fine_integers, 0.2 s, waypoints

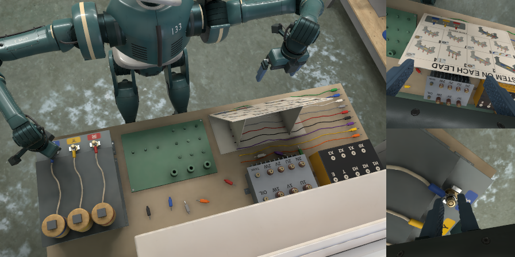R 339 -433 917, -9 1 -100, -68 -73 6, 22. L 330 349 1182, 0 0 -100, 0 100 0, 110. Base. Camera 763 -142 1987, -35 20 -92, 25 96 11
33935,-43300,91706,28893,-11472,-1407,2243,32979,34909,118163,-26,31412,-9,11000,0,0,0

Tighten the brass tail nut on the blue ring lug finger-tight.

33929,-43299,91705,31003,-4411,-1413,2243,32949,34896,118170,-26,31412,-10,11000,-4,1,0
